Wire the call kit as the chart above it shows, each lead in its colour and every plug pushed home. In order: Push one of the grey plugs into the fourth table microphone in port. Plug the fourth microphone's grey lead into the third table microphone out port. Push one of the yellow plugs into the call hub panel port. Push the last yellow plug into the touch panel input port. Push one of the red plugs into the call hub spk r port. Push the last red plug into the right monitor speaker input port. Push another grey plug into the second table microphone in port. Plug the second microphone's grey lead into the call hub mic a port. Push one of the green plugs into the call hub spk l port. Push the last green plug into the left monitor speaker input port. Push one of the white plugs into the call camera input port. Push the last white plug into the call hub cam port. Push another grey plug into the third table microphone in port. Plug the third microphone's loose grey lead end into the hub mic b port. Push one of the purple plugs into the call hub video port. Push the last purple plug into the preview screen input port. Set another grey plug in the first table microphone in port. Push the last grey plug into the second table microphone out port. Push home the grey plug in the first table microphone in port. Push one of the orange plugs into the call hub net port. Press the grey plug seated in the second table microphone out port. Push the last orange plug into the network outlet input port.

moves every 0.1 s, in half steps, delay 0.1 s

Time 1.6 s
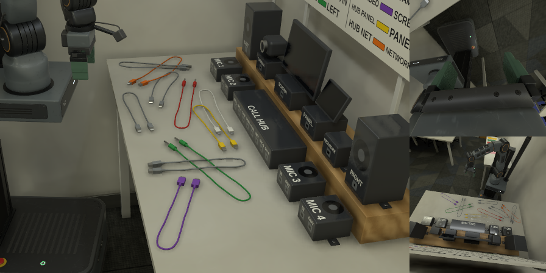C532 R432654574501600500501500400094e379584637

hold
R500494500
R500482500e500482500
R500464500e500464500
R500452500e500454500
R500448500e499456501
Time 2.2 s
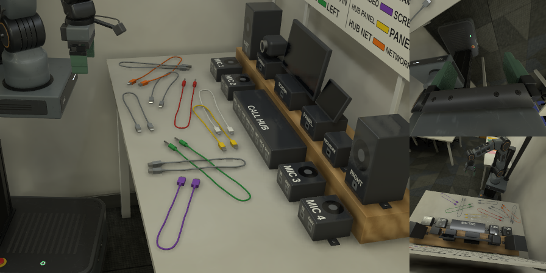C532 R432645574501600500501500400094e379578637

R500452500e500458500
R500458500e500458500
R500470500e501458499
R500486500e503472497
hold
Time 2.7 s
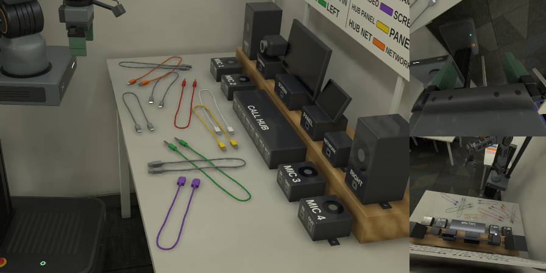C532 R432638574501600500501500400094e379568637

hold
hold
hold
R517514502500496494500
R537532507501492487500
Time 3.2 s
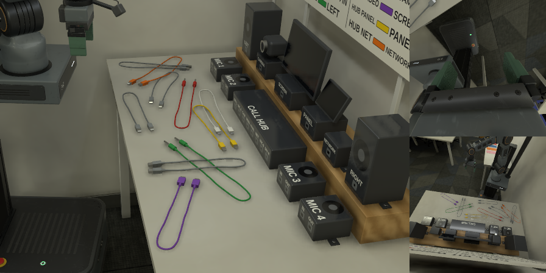C532 R433639575502600500502500400094e379568637

R563554511502486477500
R583568516503482470500
R596580519504480466500
R601584519505478464500
R601586519507478463500
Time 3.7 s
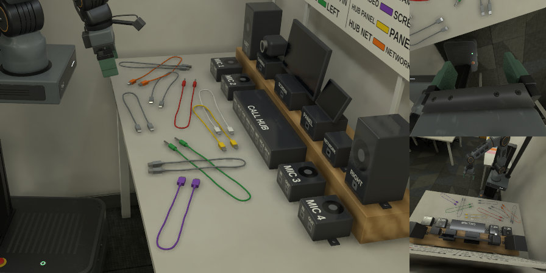C532 R457659579530595507520501402094e388571630

R600584520507478463500
R600582520508478464500
R602582522511478464500
R596580519512478465500
R586574518513480468500
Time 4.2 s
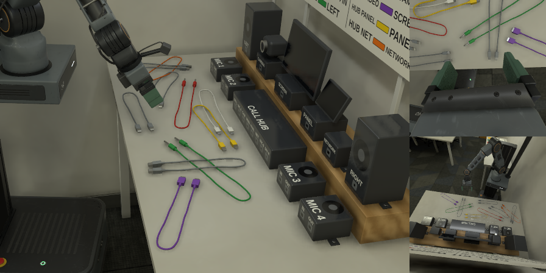C532 R482680584554581523539500408094e405583617

R569558516510486474500
R547538510506490481500
R524518506504494490500
hold
hold
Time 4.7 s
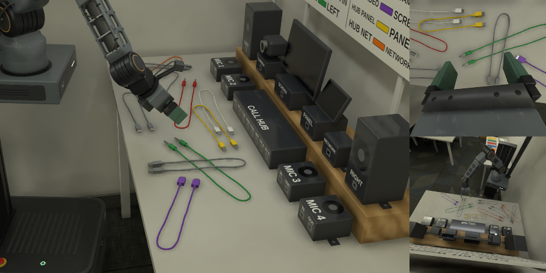C532 R491687586560574530545500411094e414593611

hold
hold
R495504509497512506460
R490512520495528512460
R483520533491544522460
R477526541492554533500
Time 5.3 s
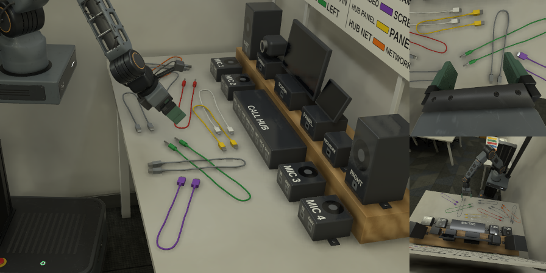C532 R489689590558579517528500404084e413589616

R477524541493552532460
R482518535497544521460
R483516528499536516461
R484516526501534514500
R486516528502534513500
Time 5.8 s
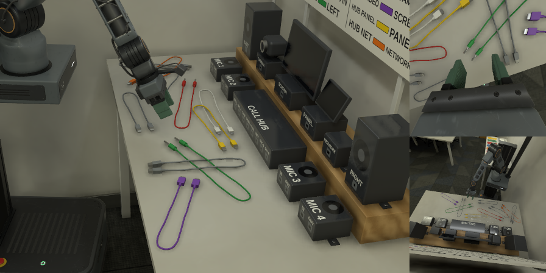C532 R484694598544590497493500400044e414585626

R486514528503534511500
R484514529503536511500
R484516529503536511500
R485516532505538512500
R483516531505538512500
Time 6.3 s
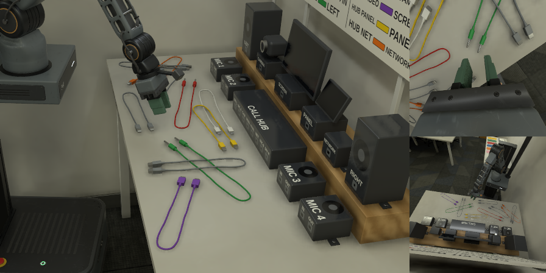C532 R480699607530594487459500409027e416585631

R477522544509552517500
R468530563518572522500
R465534571524580524500
R467532570527576521500
R473526557523560516500
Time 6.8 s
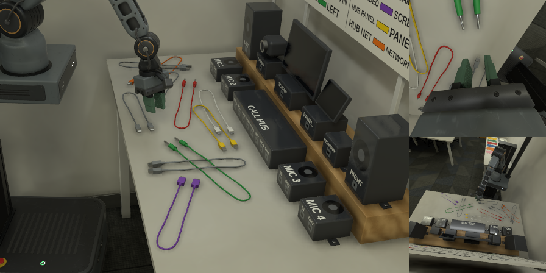C532 R472706622505600492415500447027e421588637

R482516541516542509500
R491508522510524504500
R498504509504510501500
hold
hold
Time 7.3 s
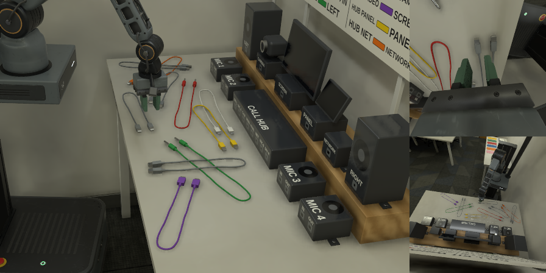C532 R470709628500600499406500466027e423589638

R496518504501500499497
R492538512
R491558516500498500500
R494564513500498500500
R496556507
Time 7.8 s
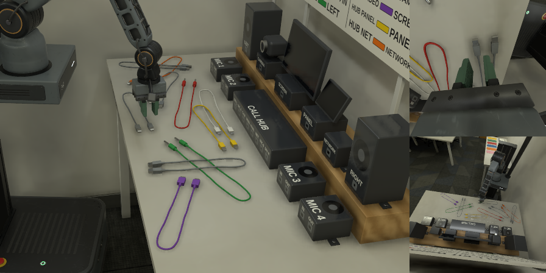C532 R468717630500600500406500465024e429595638

R499540501
R499522501
hold
hold
R500498500500500500476
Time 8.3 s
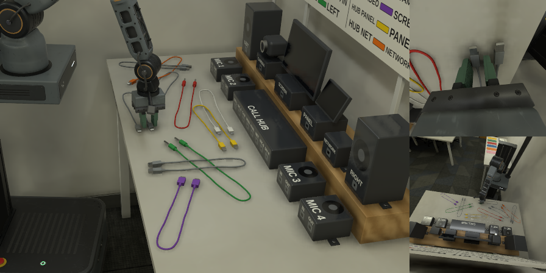C532 R468725631500600500406500465024e432599637

hold
hold
hold
hold
hold
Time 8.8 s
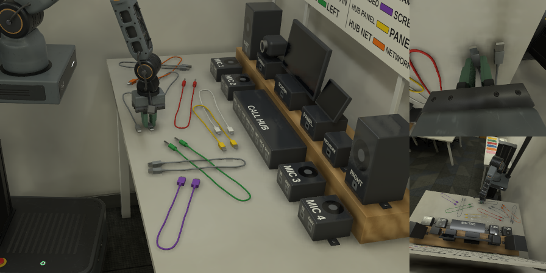C532 R468725631500600500406500465014e432599637

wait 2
R500480500
R500458497
R497434494500498500500
R489422488500496500500
R471420466500490500500
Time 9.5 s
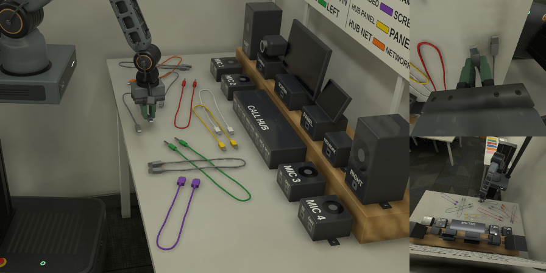C532 R467712630501600500407501464014e424590638

R453426444501482501500
R443428429501478501500
R437428424500476500500
R432440420499474501500
R428454413499472501500
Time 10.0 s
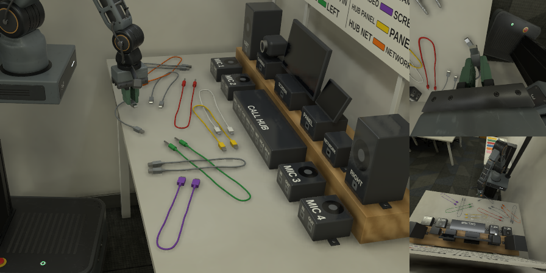C532 R452694612501600501415501447014e405577633

R423478409499470501500
R422502408499470501500
R425528410499472501500
R428548413499472501500
R432560420500474500500
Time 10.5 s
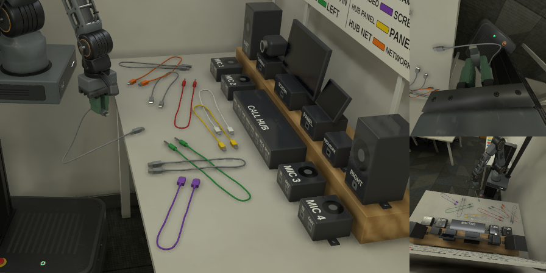C532 R431697587501600500433501425014e397577622

R440560427500476500500
R452550443499482501500
R468534461499488501500
R483518480499492501500
R494506492
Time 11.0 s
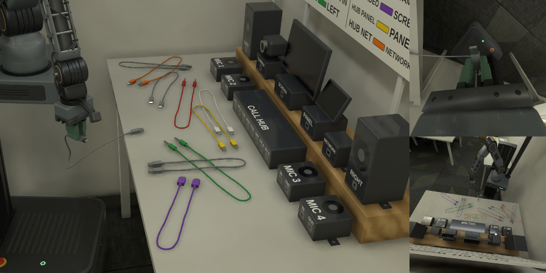C532 R422707576500600500443500418014e397583610

R499502499
hold
hold
B501500498
B505500491
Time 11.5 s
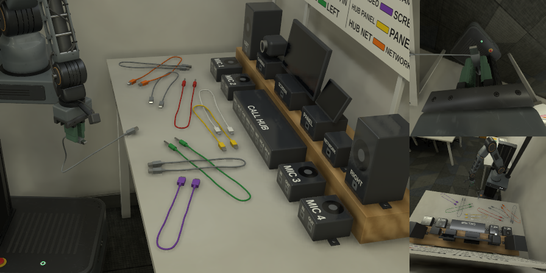C532 R422707576500600500443500418014e398583609

B511500480
B517500468
B523499457
B528499448
R499500499 B532498440
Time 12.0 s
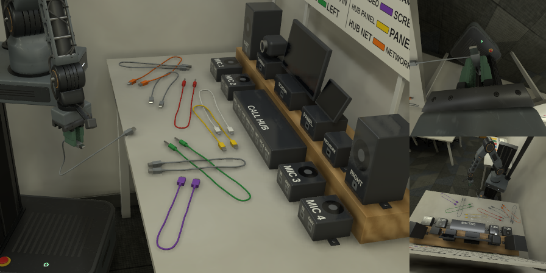C532 R422707568500600500434500425014e402583604

R499500499500502500500 B537498433
B540497426
B542497424
B545497419
B545496419
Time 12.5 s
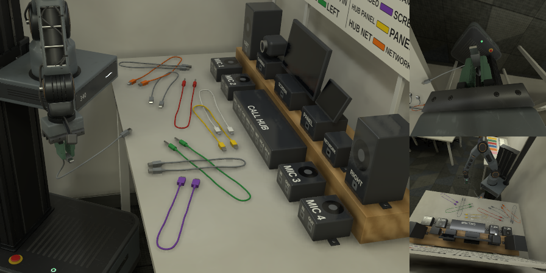C532 R419707550500600500416500446014e409583591

B546496417
B544496420
B543497425
B540497428
B537497435
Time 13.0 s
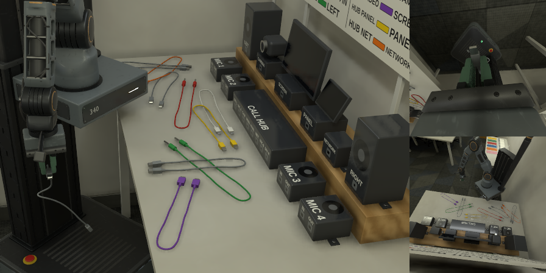C532 R410707532500600500403500475014e413583575

B533498441
B528498451
B522499461
B516499470
B511499481
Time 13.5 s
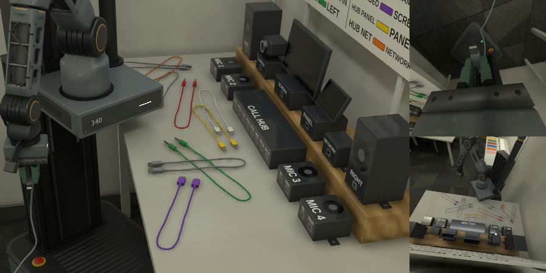C532 R404707524500600500401500490014e413583565

hold
R503500500500498500500 B502499501
B503499511
B506499520
B509499531
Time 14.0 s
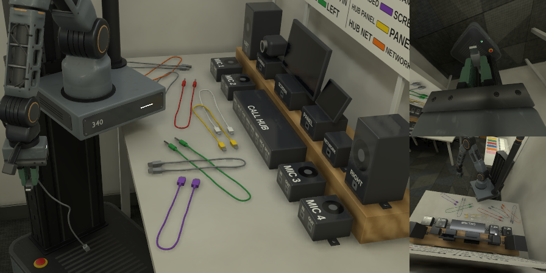C532 R407707522500600500401500487014e416583563

B512500541
B514500550
R501500499 B517500558
B519500565
R503500500 B521501572
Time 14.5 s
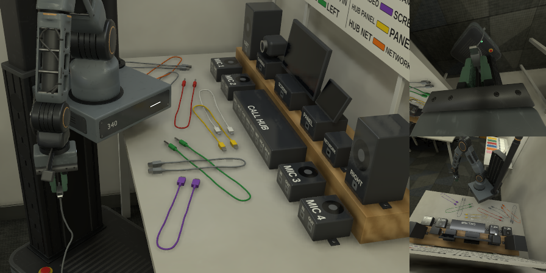C532 R430707517500600500404500471014e431583558

B522501580
B524502585
B525502588
B526502590
B526502591
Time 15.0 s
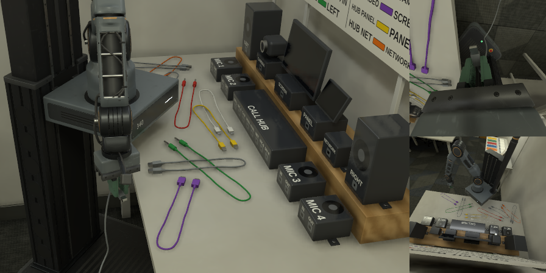C532 R468707517500600500416500445014e458583557

B526502592
B526503591
B526503589
B525503586
B524502579
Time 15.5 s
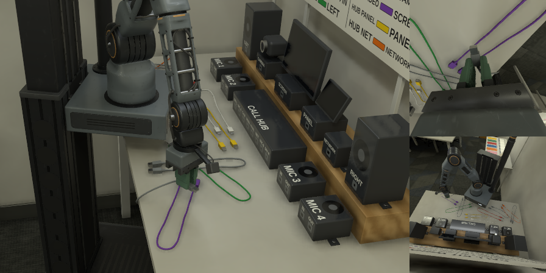C532 R511707531500600500440500420014e486583565

B522502574
B521502568
B519502562
B516502553
B513501544
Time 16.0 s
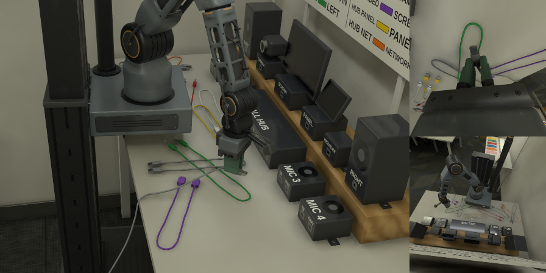C532 R536707549500600500459500409014e505583576

R499498499 B511501536
B509501527
R499500499 B506501518
B503501508
R499500499
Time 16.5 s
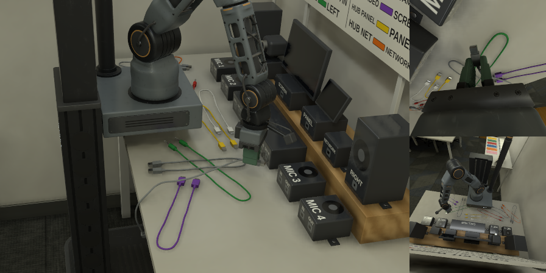C532 R544707555500600500466500406014e511583581

hold
hold
B500500500
hold
R501500487500496500500
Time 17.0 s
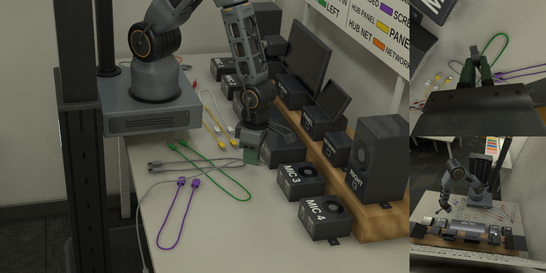C532 R544707555500600500466500406014e511583581

R500500467500488500500
R503500438500476500500
R507502409499466499500
R519510390500458497500
R531520385500456497500
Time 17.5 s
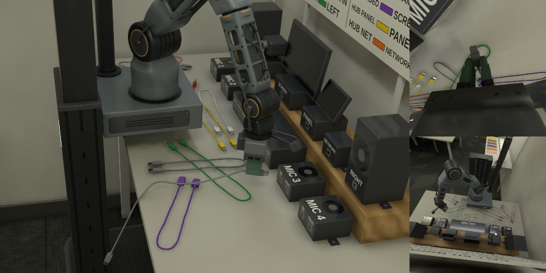C532 R546708534501600501493501400014e511589572

R543528390499456499500
R552534401499458499500
R550532424499466499500
R538524446499476499500
R523514469499488499500
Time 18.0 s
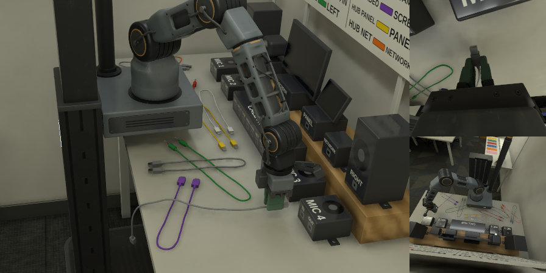C532 R557715514502600501522501402014e517606560

hold
R504500498
hold
R501500501500498500500
hold
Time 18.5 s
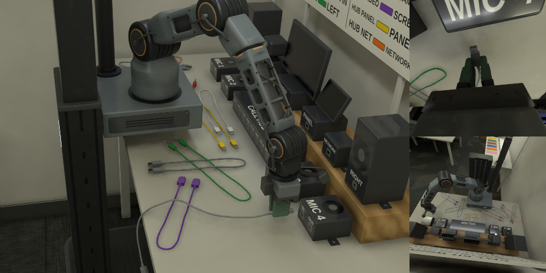C532 R558716513502600501524500403014e518607559

R499500501500500500500
hold
hold
R514514502
R529528504
